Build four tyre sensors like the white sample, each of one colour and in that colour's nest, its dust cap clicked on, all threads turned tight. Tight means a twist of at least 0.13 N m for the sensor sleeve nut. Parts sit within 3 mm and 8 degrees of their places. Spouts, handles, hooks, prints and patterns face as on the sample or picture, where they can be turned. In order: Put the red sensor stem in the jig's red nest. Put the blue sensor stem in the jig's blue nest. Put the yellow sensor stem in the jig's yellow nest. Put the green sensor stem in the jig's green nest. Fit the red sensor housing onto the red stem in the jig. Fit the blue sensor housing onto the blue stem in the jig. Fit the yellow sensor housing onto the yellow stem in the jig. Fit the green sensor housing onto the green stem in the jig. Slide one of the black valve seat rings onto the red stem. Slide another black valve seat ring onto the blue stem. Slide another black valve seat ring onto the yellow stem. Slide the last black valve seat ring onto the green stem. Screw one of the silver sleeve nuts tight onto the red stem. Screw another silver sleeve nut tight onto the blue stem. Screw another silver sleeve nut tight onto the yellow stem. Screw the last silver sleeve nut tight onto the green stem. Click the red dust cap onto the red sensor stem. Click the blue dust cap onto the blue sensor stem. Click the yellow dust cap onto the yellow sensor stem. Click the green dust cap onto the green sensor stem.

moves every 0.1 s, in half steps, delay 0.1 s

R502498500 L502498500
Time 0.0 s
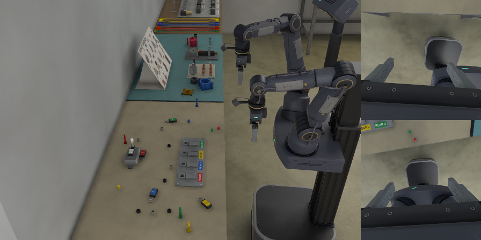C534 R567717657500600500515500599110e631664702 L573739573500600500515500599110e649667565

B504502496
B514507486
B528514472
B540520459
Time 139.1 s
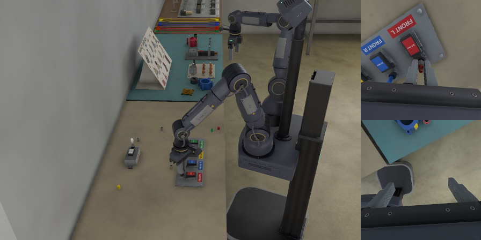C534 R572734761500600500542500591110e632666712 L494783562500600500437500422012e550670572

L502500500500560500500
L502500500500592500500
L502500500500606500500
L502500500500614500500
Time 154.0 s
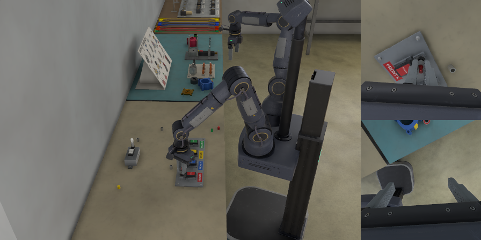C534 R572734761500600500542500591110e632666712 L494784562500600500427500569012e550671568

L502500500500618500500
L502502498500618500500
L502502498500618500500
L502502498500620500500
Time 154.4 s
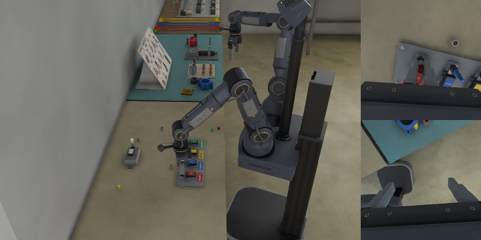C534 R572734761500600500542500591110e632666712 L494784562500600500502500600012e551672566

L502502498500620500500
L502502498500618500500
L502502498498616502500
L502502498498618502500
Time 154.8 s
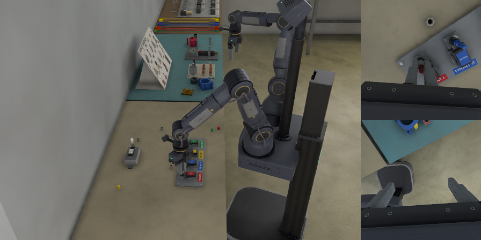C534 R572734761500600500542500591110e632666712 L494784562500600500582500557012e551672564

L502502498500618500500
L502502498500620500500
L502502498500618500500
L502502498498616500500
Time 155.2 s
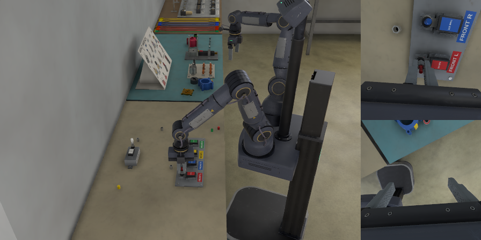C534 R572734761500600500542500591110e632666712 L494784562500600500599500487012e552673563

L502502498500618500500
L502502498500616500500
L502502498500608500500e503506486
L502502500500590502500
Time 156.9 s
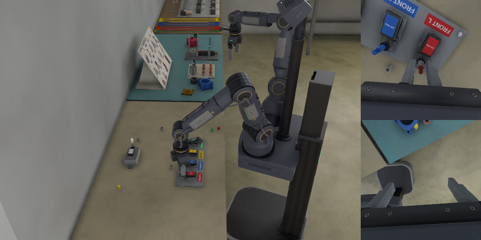C534 R572734761500600500542500591110e632666712 L494784562500600500540500408022e552674560

L502498498500388500500
L502498498500384500500
L502498500500380500500
L502498500500382500500
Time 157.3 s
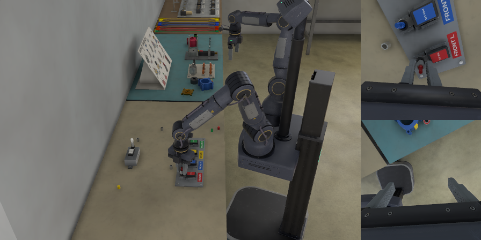C534 R572734761500600500542500591110e632666712 L494784562500600500590500457022e552673561

L502498500500384500500
L502498500500382500500
L502498500500384500500
L502498498500384500500
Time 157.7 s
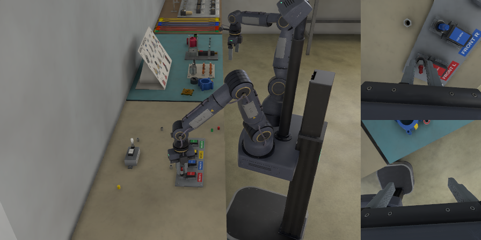C534 R572734761500600500542500591110e632666712 L494784562500600500589500546022e551672564

L502498500500380500500
L502498500500382500500
L502498500500384500500
L502498500500384500500
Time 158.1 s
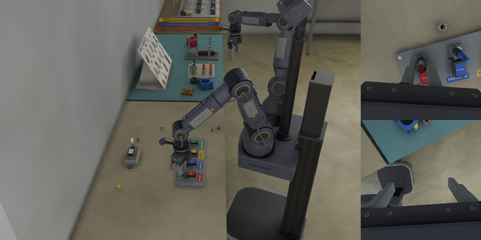C534 R572734761500600500542500591110e632666712 L494784562500600500534500594022e551672565

L502498500500382500500
L502498500500384500500
L502498498500384500500
L502500498500384500495
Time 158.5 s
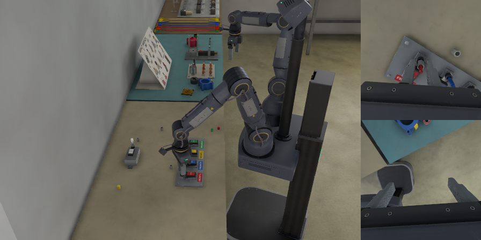C534 R572734761500600500542500591110e632666712 L494784562500600500454500589022e550671567

L502500500500380500500
L502498500500388500485e500498502
L502498500500430502500
L504498498500472502500
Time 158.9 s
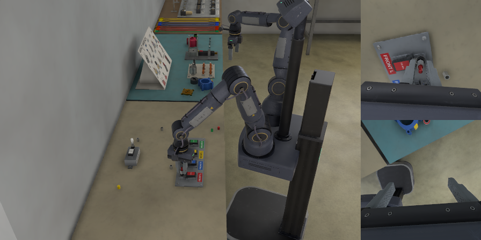C534 R572734761500600500542500591110e632666712 L494784562500600500404500529014e550671569

hold
L502500500500506500500
L502500500500532500500
L502500500500562500500
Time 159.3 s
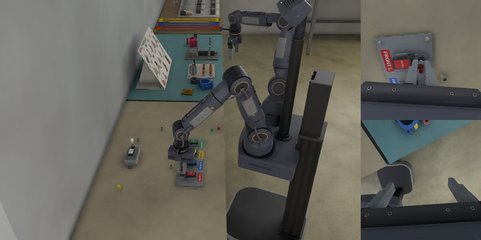C534 R572734761500600500542500591110e632666712 L494784562500600500405500532012e550671568

L502500500500590500500
L502500500500606500500
L502500500500616500500
L502502500500616498500
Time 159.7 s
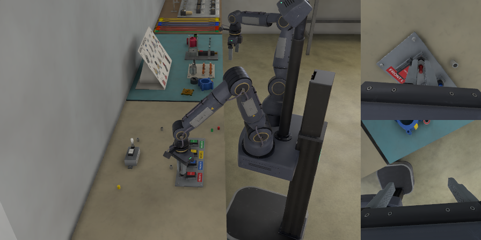C534 R572734761500600500542500591110e632666712 L494784562500600500441500581012e551671567

L502502500500602498500
L502502498500588500500
L504502498500588500500
L504502498500590500500
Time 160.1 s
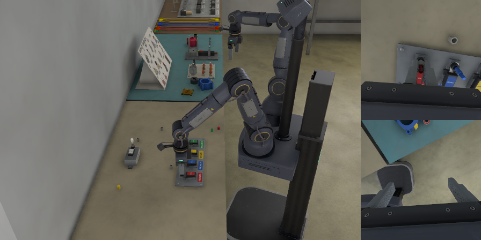C534 R572734761500600500542500591110e632666712 L494784562500600500516500599012e551672565

L502502498500576500500
L502504498500558500500
L502504498500532500500
hold
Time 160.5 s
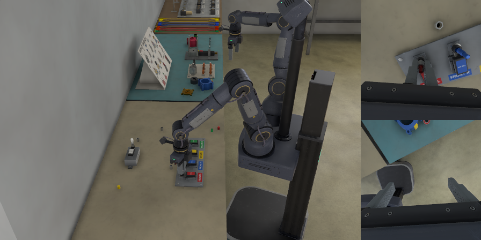C534 R572734761500600500542500591110e632666712 L494784562500600500554500584012e551672564

hold
hold
L502504498498540500500
L502504498498580500500
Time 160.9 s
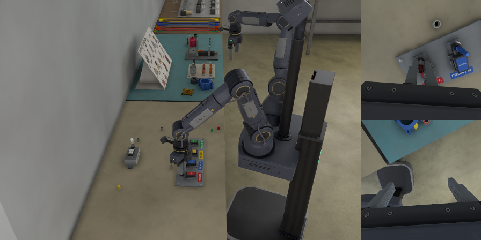C534 R572734761500600500542500591110e632666712 L494784562500600500558500582012e551672564

L502504498500600500500
L502504498500602500500
L502504498500602500500
L502504498498596500500
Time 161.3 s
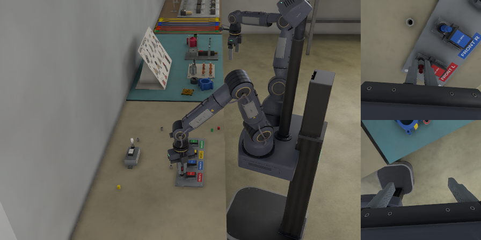C534 R572734761500600500542500591110e632666712 L494784562500600500597500525012e551673563

L502504498498578500500
L502504498500558500500
L502504498500532500500
hold
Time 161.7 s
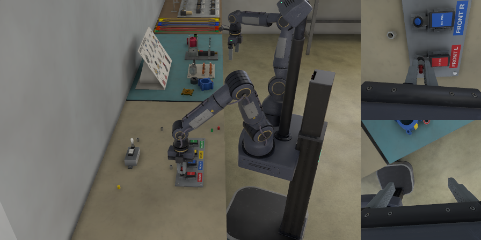C534 R572734761500600500542500591110e632666712 L494784562500600500596500473012e552673562

hold
L502504498500534500500
L502504498500568500500
L502504498500584500500
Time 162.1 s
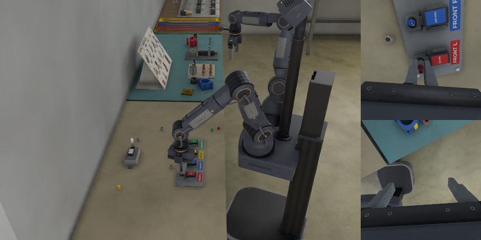C534 R572734761500600500542500591110e632666712 L494784562500600500587500451012e552673561

L502504498500586500500
L502504498500590502500
L502504498500592502500
L502504498500578502500
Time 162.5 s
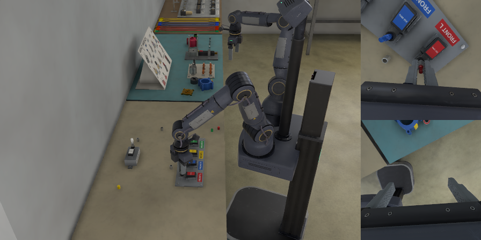C534 R572734761500600500542500591110e632666712 L494784562500600500549500413012e552673560

L502504498500558500500
L502504498498532500500
hold
L502504498500502502500
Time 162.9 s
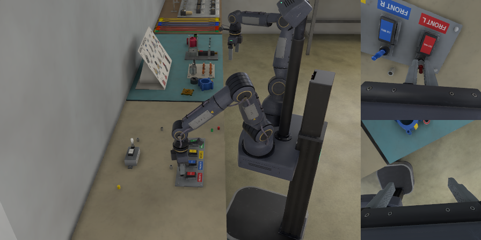C534 R572734761500600500542500591110e632666712 L494784562500600499515499401012e552674560

hold
hold
L502504498500498502510
hold
hold
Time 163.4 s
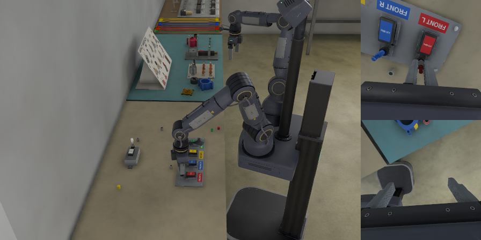C534 R572734761500600500542500591110e632666712 L494784562500600500515500401012e553674560

hold
hold
hold
L502498500500492500500
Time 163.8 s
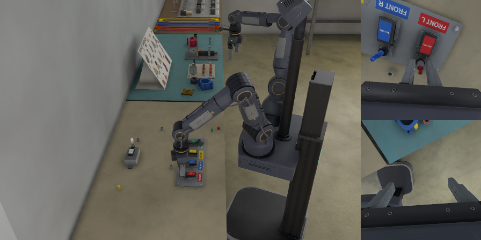C534 R572734761500600500542500591110e632666712 L494785562500600500516500401022e552674559

L502498500500454500500
L500498500500410500500
L500498500500388500500
L502498500500382500500
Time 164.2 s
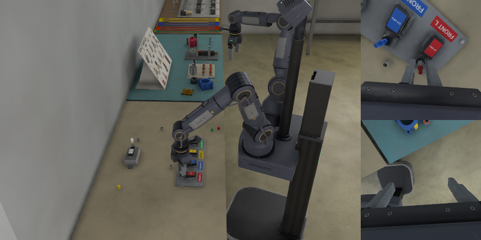C534 R572734761500600500542500591110e632666712 L494784562500600500562500422022e552673561

L502498500500380500500
L502498500500384500500
L502498500500382500500e500500502
L502498500500382500500
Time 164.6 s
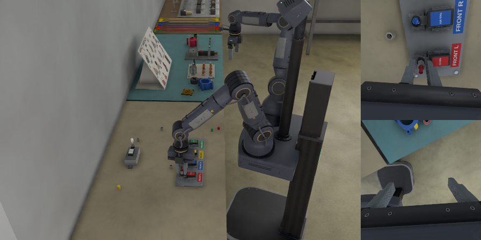C534 R572734761500600500542500591110e632666712 L494784562500600500599500484022e551673562

L502498498500382500500
L502498500500382500500
L502498500500382500500
L502498500500380500500
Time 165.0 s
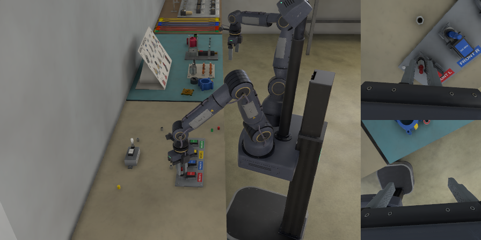C534 R572734761500600500542500591110e632666712 L494784562500600500570500571022e551672564

L502498500500384500500
L502498500500382500500
L502498500500384500500
L502498500500384500500
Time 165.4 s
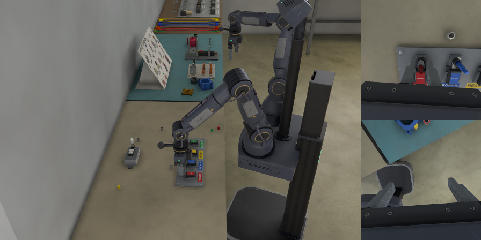C534 R572734761500600500542500591110e632666712 L494784562500600500505500600022e551672565

L502498500500384500500
L502498500500382500495
L502498500500382500500
L502498498500392500485
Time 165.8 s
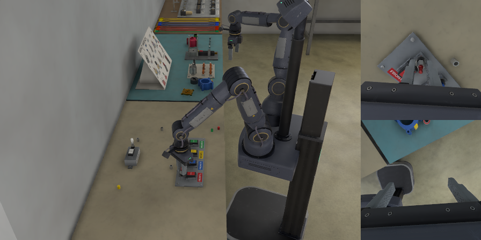C534 R572734761500600500542500591110e632666712 L494784562500600500430500571022e550671567

L502500500500428500500
L502500500500470502500
hold
L502500500500508500500
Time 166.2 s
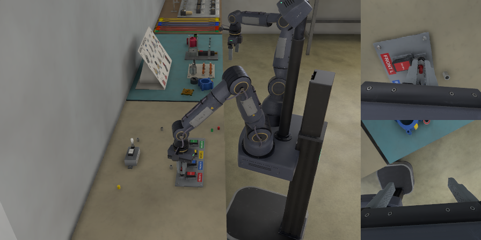C534 R572734761500600500542500591110e632666712 L494784562500600500406500535012e550671569

L502500500500542500500
L502500500500578500500
L502500500500600500500
L502502500500604500500
